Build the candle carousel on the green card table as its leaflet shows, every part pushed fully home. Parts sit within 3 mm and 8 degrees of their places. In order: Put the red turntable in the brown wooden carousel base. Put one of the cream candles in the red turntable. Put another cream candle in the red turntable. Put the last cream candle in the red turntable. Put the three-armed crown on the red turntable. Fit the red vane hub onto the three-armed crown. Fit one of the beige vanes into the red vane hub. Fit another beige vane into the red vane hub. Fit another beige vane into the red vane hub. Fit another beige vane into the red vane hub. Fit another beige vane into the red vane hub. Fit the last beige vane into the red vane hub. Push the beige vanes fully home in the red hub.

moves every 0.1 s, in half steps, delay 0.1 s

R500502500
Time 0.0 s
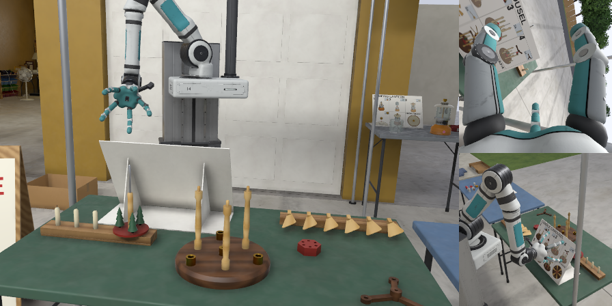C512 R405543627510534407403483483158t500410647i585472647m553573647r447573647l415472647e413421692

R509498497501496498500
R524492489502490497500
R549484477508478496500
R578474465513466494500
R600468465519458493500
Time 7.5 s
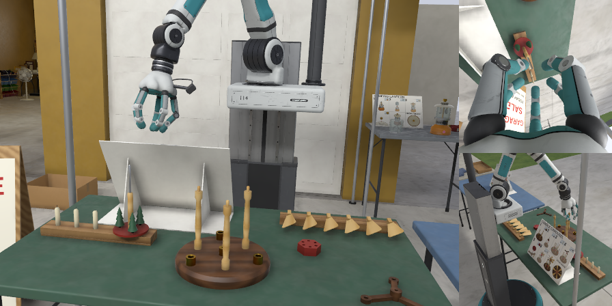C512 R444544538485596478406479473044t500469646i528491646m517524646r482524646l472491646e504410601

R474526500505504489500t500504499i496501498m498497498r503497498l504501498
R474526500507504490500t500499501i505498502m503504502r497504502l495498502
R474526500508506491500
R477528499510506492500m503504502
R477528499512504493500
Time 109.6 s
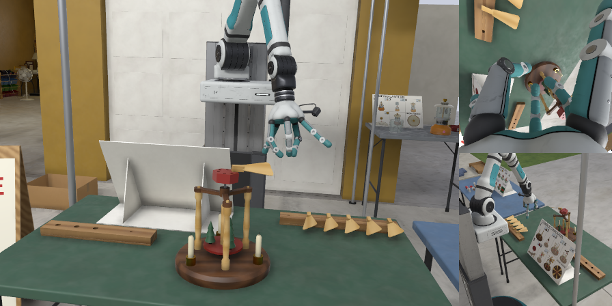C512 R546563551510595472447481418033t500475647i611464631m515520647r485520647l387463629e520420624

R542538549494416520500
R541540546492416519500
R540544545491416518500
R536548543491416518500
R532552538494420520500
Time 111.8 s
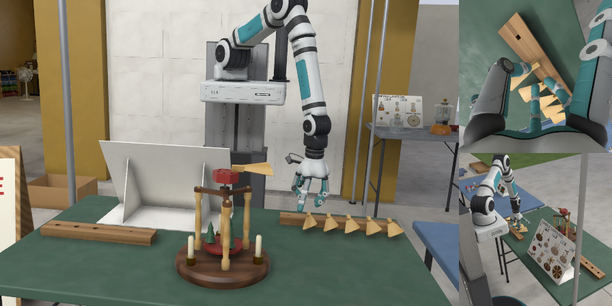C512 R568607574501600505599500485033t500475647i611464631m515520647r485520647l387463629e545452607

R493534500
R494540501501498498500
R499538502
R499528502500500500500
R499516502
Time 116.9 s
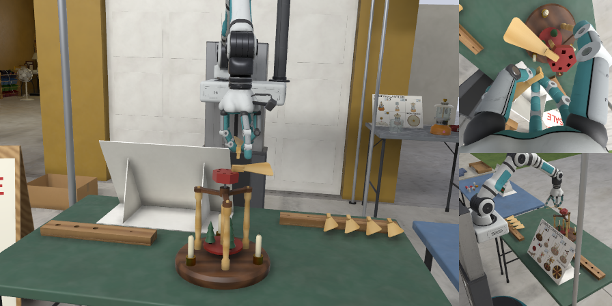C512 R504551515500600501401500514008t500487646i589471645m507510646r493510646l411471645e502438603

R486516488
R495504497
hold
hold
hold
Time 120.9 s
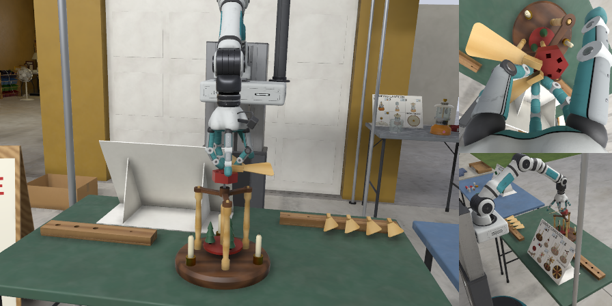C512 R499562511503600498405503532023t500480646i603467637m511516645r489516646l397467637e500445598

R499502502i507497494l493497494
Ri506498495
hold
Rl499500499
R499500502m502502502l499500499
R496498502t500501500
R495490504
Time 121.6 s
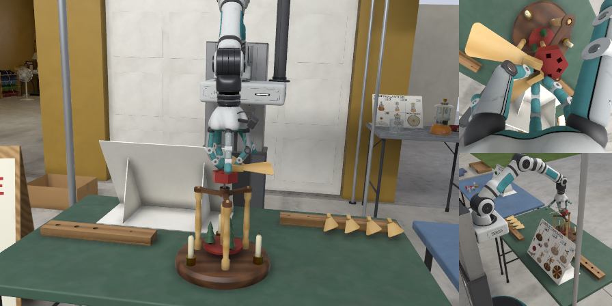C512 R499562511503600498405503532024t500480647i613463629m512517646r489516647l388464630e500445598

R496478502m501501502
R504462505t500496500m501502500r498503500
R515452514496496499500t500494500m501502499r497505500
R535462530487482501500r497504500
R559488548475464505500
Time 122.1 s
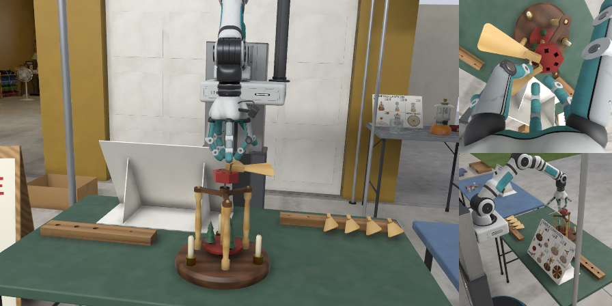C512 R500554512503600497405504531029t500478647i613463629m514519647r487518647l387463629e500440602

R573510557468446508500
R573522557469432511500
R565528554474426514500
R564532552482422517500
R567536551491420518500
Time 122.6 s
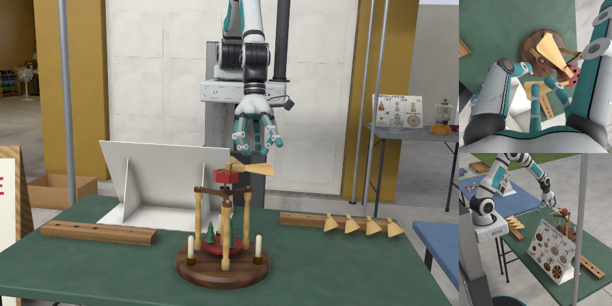C512 R520557526503596472405494470034t500475647i613463629m515520647r486520647l387463629e510425616

R567538551495420518500
R565540550497422519500
R565540550497422519500
R565542550497420519500
R565542550495420518500
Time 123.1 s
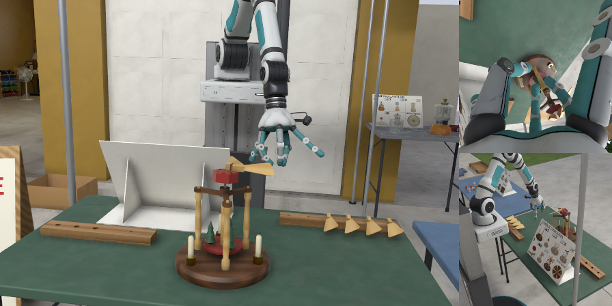C512 R537567538507595471447479418034t500475647i613463629m515520647r486520647l387463629e517426616

R565542550493420517500
R564542549493420517500
R565544547493420517500
R564546549493420517500
R564546549493420517500
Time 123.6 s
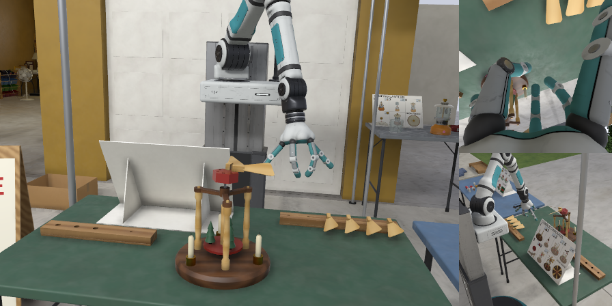C512 R555578551512595473523471407034t500475647i613463629m515520647r486520647l387463629e528430615

R562546548495420518500
R561546545502422518500
R557546540511426519500
R554548538518430519500
R554556538525438521500
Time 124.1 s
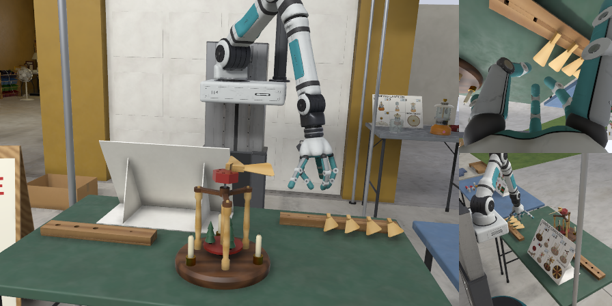C512 R572591564512598483584481449034t500475647i613463629m515520647r486520647l387463629e540439613

R552562537528448519500
R537556527521466511500
R519544515509486504500
R506524506502496501500
R501508503
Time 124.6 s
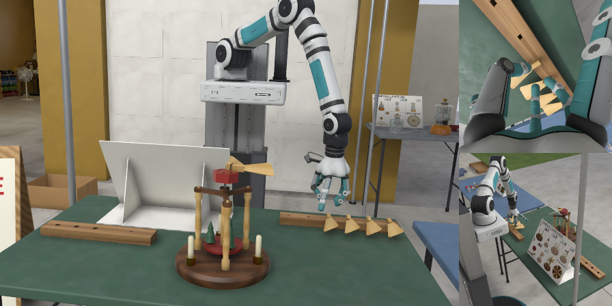C512 R584606572501600505599500485034t500475647i613463629m515520647r486520647l387463629e551455610

hold
hold
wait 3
R497512501
R496526499
R494536498
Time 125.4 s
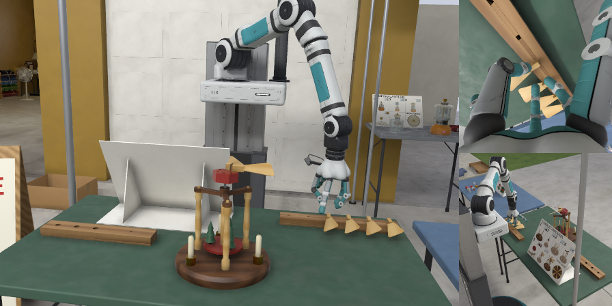C512 R584609572501600505599500485034t500475647i613463629m515520647r486520647l387463629e552459609

R496540499
R497536501
R498528503
R498516503
hold
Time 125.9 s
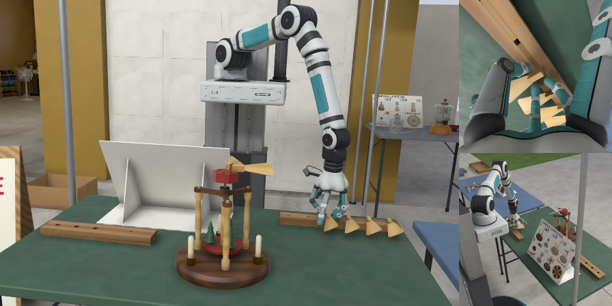C512 R583617572501600505599500485034t500475647i613463629m515520647r486520647l387463629e553465607

hold
Rt500502500m498498500r501498500
Rt500505500m497495500r503496500
Rt500505500m497495500r503496500
Rt500505500m496495500r503496500
Rt500505500m496495500r503496500
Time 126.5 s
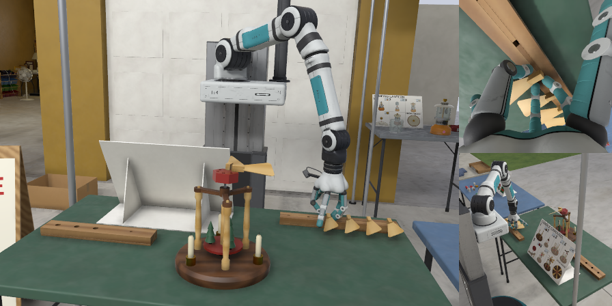C512 R583618572501600505599500485023t500481647i613463629m512515647r488516647l387463629e553465607

Rt500505500m496495500r503495500
Rt500505500m496495499r503495500
Rt500505500m499498499r504495500
Rt500505500r504495499
Rt500503498m497495497r502496497
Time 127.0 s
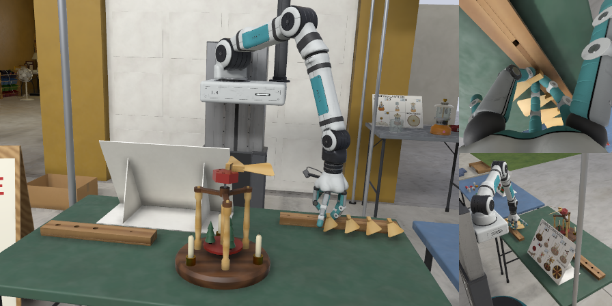C512 R583618572501600505599500485013t500487647i613463629m509512648r492512648l387463629e553465607

Rt500508494i498501502m494491494r504492494l504501504
Rt500513491i495502505m491487492r507488492l506502505
Rt500514491i492502507m491487492r508488492l506502505
Ri493502506m492487492l506502505
Ri493502505l506502505
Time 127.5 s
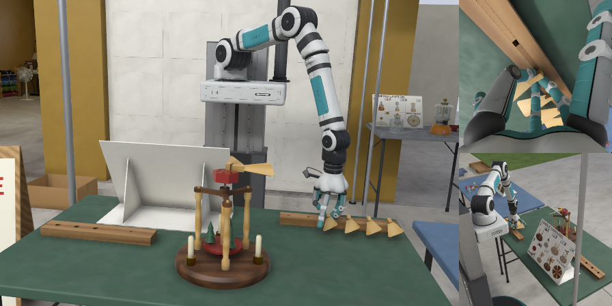C512 R583618572501600505599500485009t500488646i607465635m507511647r493511647l393465634e554465607

Ri495502504m493488492r507489492l506502505
Ri496501503l506502504
R497498501i496501503l506502504
R497484501i498501501
R497466501m494487492l505502503
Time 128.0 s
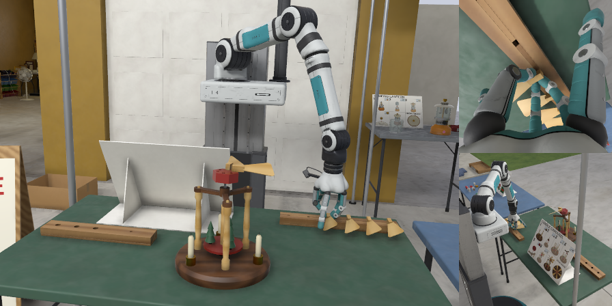C512 R583618572501600505599500485009t500488646i600467640m507511647r493511646l402468641e553465607

R496442499500502500500
R491422496502510501500r506489493
R480402487502526501500t500514491r505489493l503501501
R465390477499544502500
R448392466498558503500l503501501
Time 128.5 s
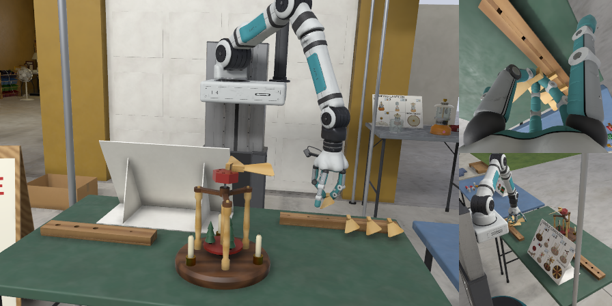C512 R579594569501600504594500466009t500488646i595469643m507510646r493510646l408470644e546446612

R435402457499568504500l503501501
R423414450502570504500
R416422445501570503500
R411432439499570504500
R407440437499570504500
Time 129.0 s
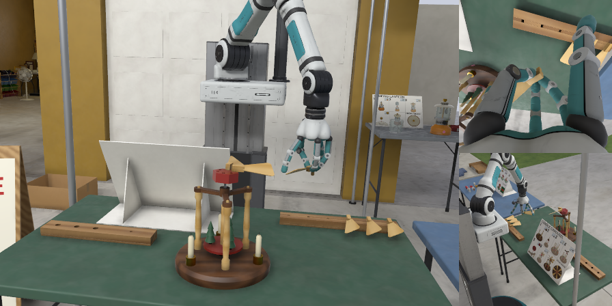C512 R558570554501600503553502415009t500488646i595469643m507510646r493510646l411471645e529432614

R404448435499570502500
R401454435499570502500
R400458434499570504500
R399460431498570503500
R399464431498570503500
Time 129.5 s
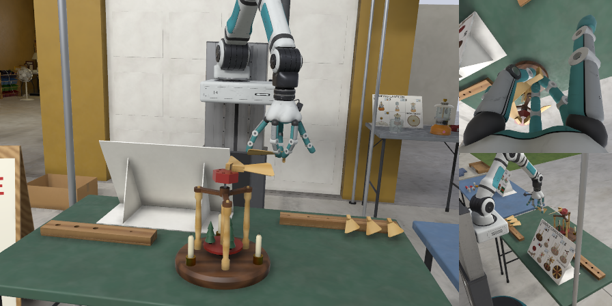C512 R534558537501600502495502400009t500488646i595469643m507510646r493510646l411471645e517430612

R398466433499570502500m495487493r504488494
R398470433499570502500
R396474432499568502500
R399484431499556502500
R407496437496542502500
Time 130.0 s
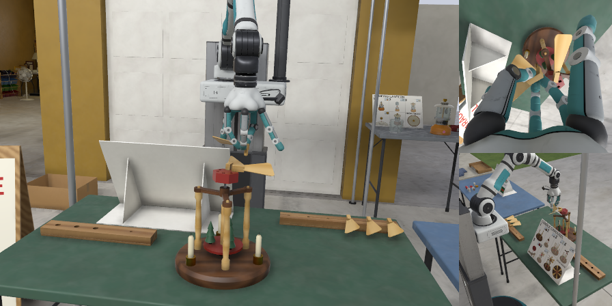C512 R503549516501600501432502427009t500487646i595469643m507510647r493510647l411471645e502437604

R433514456497524501500
R460526476499510502500
R482520491
hold
hold
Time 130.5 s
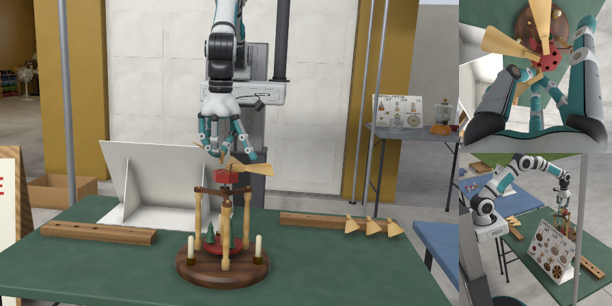C512 R493553509500600501424500435009t500487646i595469643m507510647r493510647l411471645e498444599

hold
hold
hold
Rm496487493
hold
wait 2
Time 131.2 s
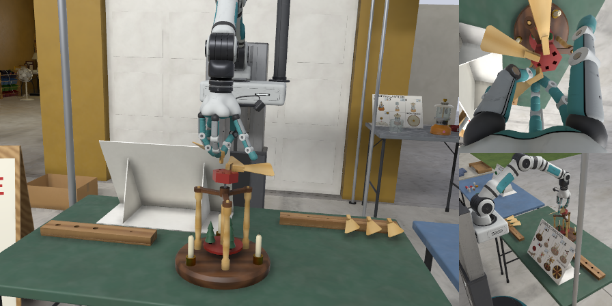C512 R493553509500600500424500435009t500487646i595469643m507510647r493510646l411471645e498444599

hold
R496506502498498499500
R496512502497494498500
R496514502497490498500
R497514501497490498500
R496512502
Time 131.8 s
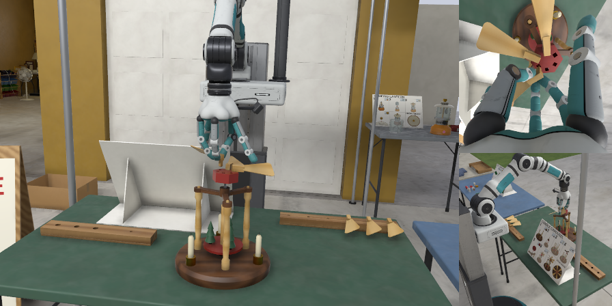C512 R493556509501600498428500431009t500487646i595469643m507510647r493510646l411471645e497444599

R498512503
R499512502
R499510502
R499506502t501515491m497487493r503488494
hold
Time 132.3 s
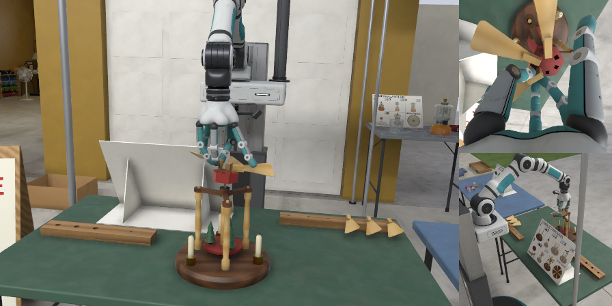C512 R492559509501600498428500430009t500487646i595469643m507510647r493510646l411471645e497445598

hold
hold
R501504503498504499500
R501508503499510497500
R501510503502518497500
R501512503502520497500
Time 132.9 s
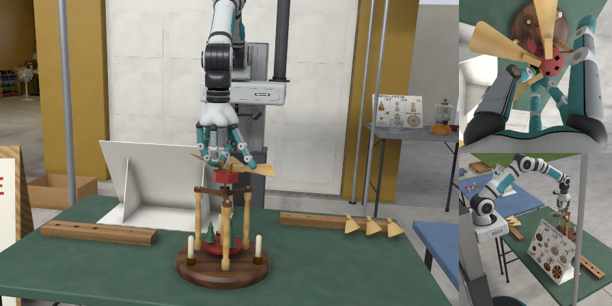C512 R492560509502600498425501434009t500487646i595469643m507510647r493510647l411471645e497446598

R499512504501512498500
R499508504500504500500
hold
hold
hold
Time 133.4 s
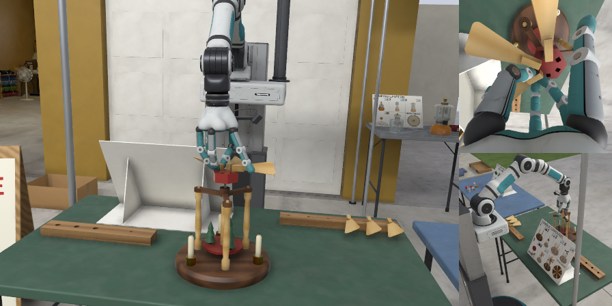C512 R493562509503600499420502440008t500487646i595469643m507509647r493510647l411471645e496447597

Rt500508496i503499498m499493497r501494497
Rt500500501i501500500m500499500r500499500
Rt500499500m500501500r500501500
Rm501501500r499501500
Rt500500499m501501500
Rt500500499m502502500r499501500l498499499
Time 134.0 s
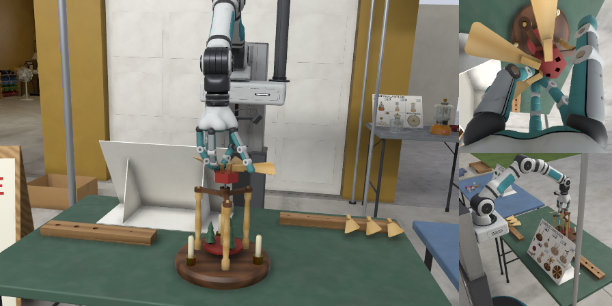C512 R493562509503600499420502440012t500485647i595470643m507510646r492511647l411471645e496447597

Rt500496499i504498497m505506500r496505499l494498497
Rt500494499i510496493m506507500r496505499l486495492
Rt500496500i512496491m506507501r497504500l484495490
Ri512496491m504506502l485495490
Rt500501501i508498493l491497493
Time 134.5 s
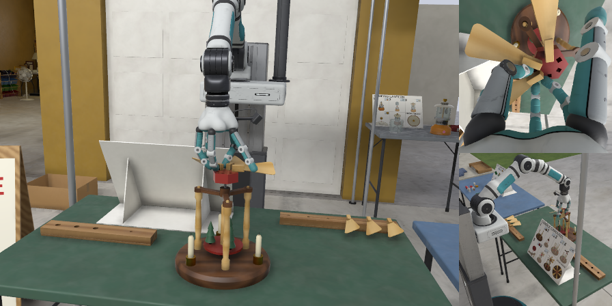C512 R493562509503600499420502440024t500480646i605466636m512516645r488516646l396466636e497447597

Ri504499496l494498495
R499502502i504499497
Rl498499498
Ri502499498m501502502
Rt500499500m501501502l499500499
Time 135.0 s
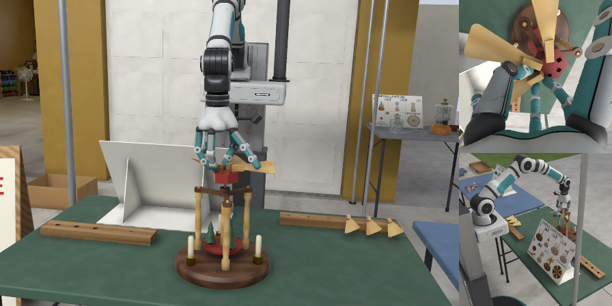C512 R493562509503600499420502440024t500481647i612464630m513517646r488516646l388464630e496447597

R499500502
R497498501
R496490499m501501501
R497478501
R501462503t500497500m501502499r498503500
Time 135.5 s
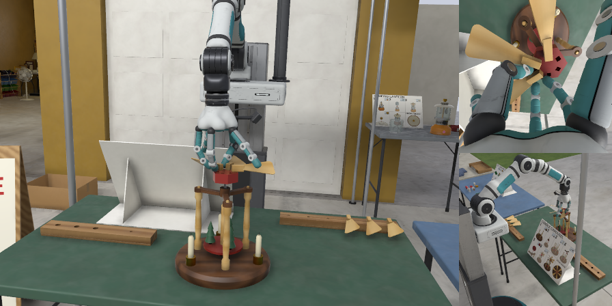C512 R492560509503600499420502440025t500480647i613463629m513517648r488516646l387464629e496446598

R504446508497500501500t500495500m502503499r497504500
R522440517487492501500
R550446533473482504500
R575462549467470507500
R591486558466456509500
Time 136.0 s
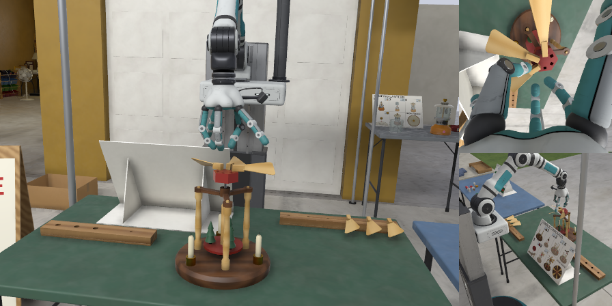C512 R498548512502599488424494435033t500475647i613463629m515520647r486520646l387464629e499433607

R599508560470446509500
R599522560483442511500
R598530559494440513500
R599536557498438513500
R596540558500438512500
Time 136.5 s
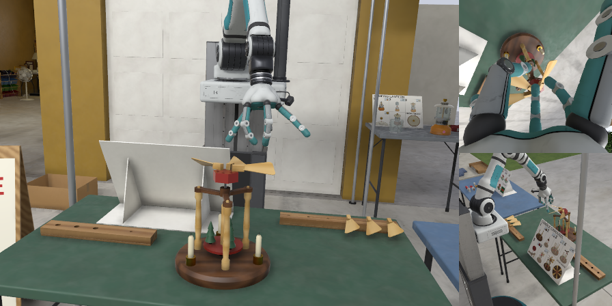C512 R527550528505595469471472409034t500475647i613463629m515520647r485520647l387464629e512421621

R594544557500440512500
R595546555498440511500
R595546555498440511500
R593548556496440509500
R593552556495440511500
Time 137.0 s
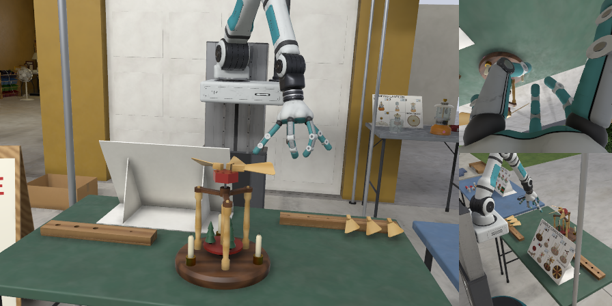C512 R552561542510595472524470408034t500475647i613463629m515520647r485520647l387464629e522423621

R591552555495440511500
R589554554495438508500
R588560553495438508500
R587564550495440511500
R584568548501442513500
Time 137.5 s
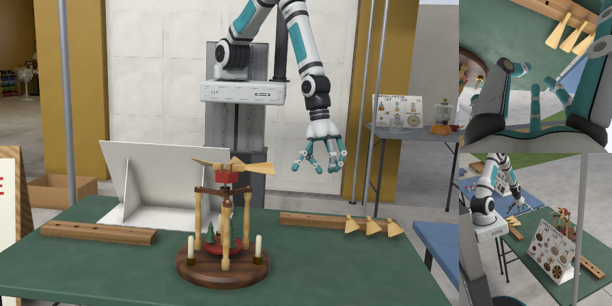C512 R577576557516595475574471439034t500475647i613463629m515520647r485520647l387464629e537431619

R575570542513444516500
R567574537525450521500
R557580530531462522500
R541578522527474520500
R520564513517486511500
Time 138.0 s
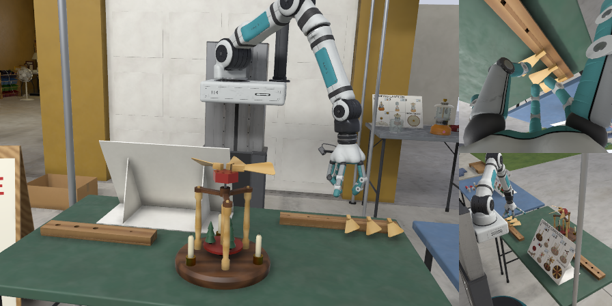C512 R597597568507600496597493479034t500475647i613463629m515520647r485520647l387464629e554451614

R507544507507494504500
R501520503
R500506500
hold
R497500501
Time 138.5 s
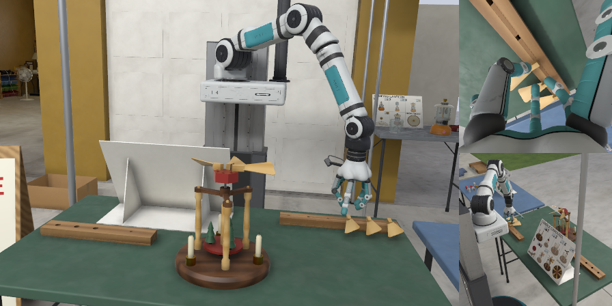C512 R600607570501600505599500485034t500475647i613463629m515520647r485520647l387464629e558463612

hold
hold
hold
R496512499
R494524498
R494536498
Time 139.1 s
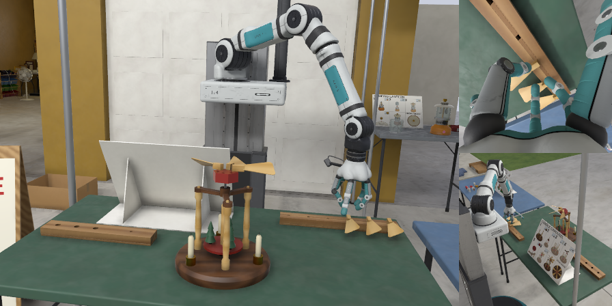C512 R600608570501600505599500485034t500475647i613463629m515520647r485520647l387464629e558463612

R496542499
R497538501
R498528503
R498514503
hold
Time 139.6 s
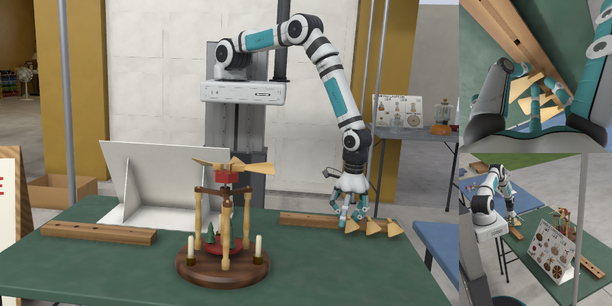C512 R599618569501600505599500485034t500475647i613463629m515520647r485520647l387464629e560472610

R499500502
Rt500504500m498497500r502497500
Rt500506500m497496500r503496500
Rm497496500r503496500
Rt500506500m497496500r503496500
Rt500506500m497496500r503496500
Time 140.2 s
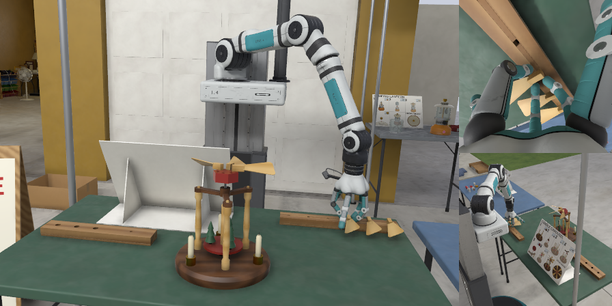C512 R599618569501600505599500485025t500480647i613463629m513517647r488517647l387464629e560471610

Rt500506500m497495500r503496500
Rt500506500m496495500r503496500
Rt500506500m496495500r504495500
Rt500503498m498497498r502497498
Rt500508494i496501503m496493495r504493495l504501503
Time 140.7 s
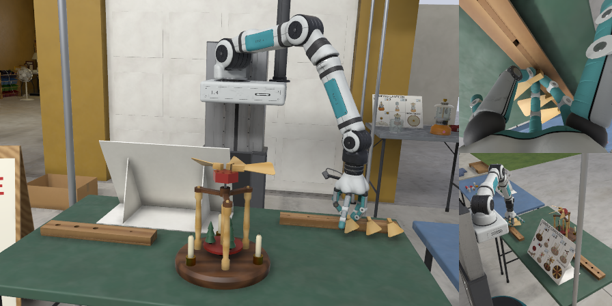C512 R599618569501600505599500485013t500487648i613463629m509512648r491513648l387464629e560471610

Rt500514490i494502505m493489491r506489492l506502505
Rt500515490i494502505m493488491r506489492l506502505
Rt500515491i494502505m493489492r506489493l506502505
Ri494502505m494489493l506502505
Ri494502504l506502504
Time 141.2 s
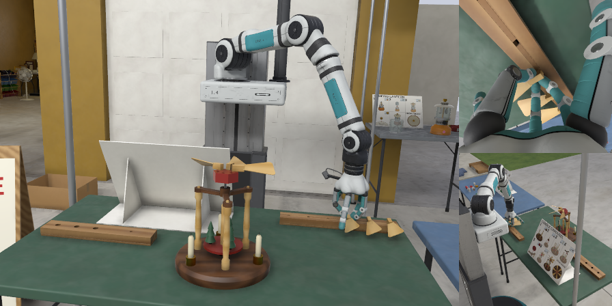C512 R599618569501600505599500485009t500489646i605466635m507511646r493511646l395466635e560471610

Ri494502504r505489494l506502504
Ri494502504m495488493l507502504
R499492502i493502504l507502504
R499480502i493502504l507502504
R496460499i493502504l506502503
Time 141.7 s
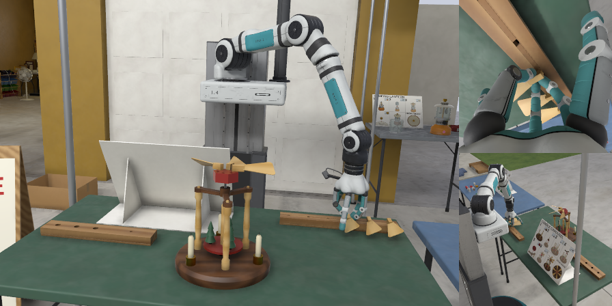C512 R599617569501600505599500485009t500488646i597468641m507511646r493511646l404469641e559471610

R491440496500502500500i495502503r504489493l505502503
R477424487500506500500
R458410477500514500500
R441408466502522501500
R429414458501528503500i499500500m496488493r504489494l501500500
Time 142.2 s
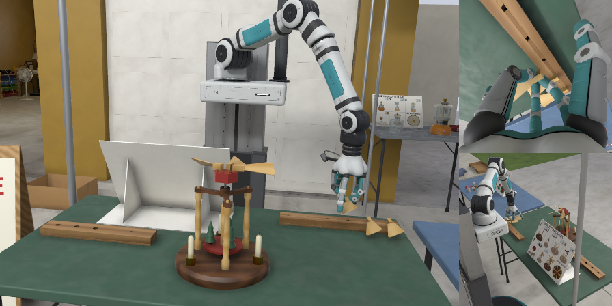C512 R594599566501600504598500480009t500488646i590471645m507511646r493511646l410471645e554456611

R421422456501532503500
R416428452499534502500
R413432450499534502500
R411436449501534503500
R408440447501534503500
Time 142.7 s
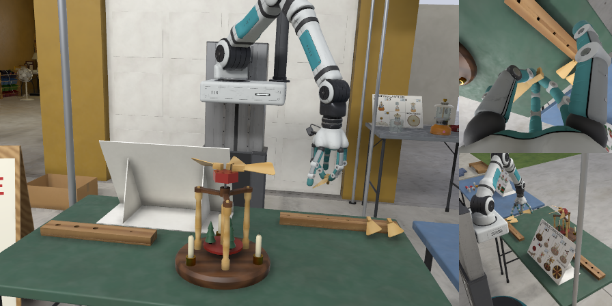C512 R570576552502600504586500449009t500488646i589471645m507511646r493511646l411471645e535438611

R407444444498534503500
R406444446498532503500m497487493r503488494
R408446447499532502500
R406450446499534502500
R405450445499534502500
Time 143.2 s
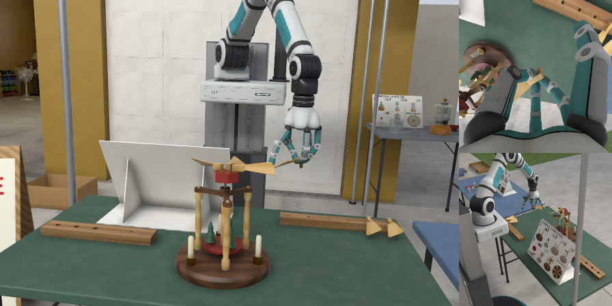C512 R545561537501600502565501424009t500488646i589471645m508511646r493511646l411471645e520433610

R405452445499534502500
R403454444499534502500
R403458444499534502500
R401462443499534502500
R400468441499534502500
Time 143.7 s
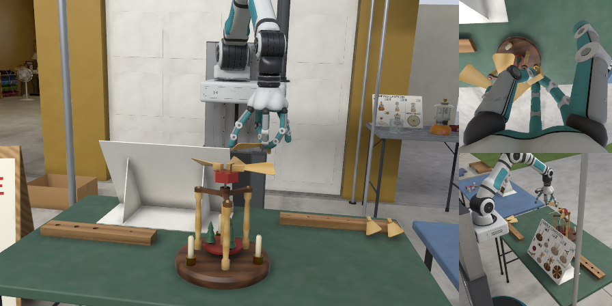C512 R519548520501600502537501407009t500488646i589471645m508511646r493511646l411471645e508434606

R400476441497532501500
R402494445497528501500
R409520450499520502500m498487494r502488494
R433538461499512502500
R465546480499506502500
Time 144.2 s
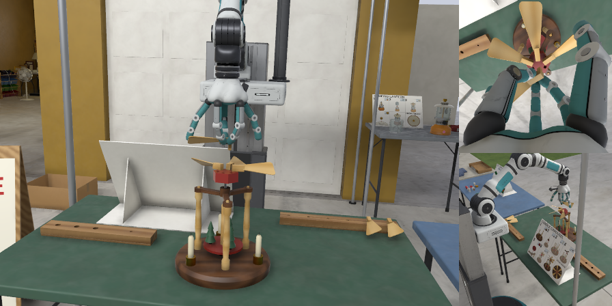C512 R495546506501600501514501401009t500488646i589471645m508511646r493511646l411471645e498443599

R489536495
R497518501
hold
hold
hold
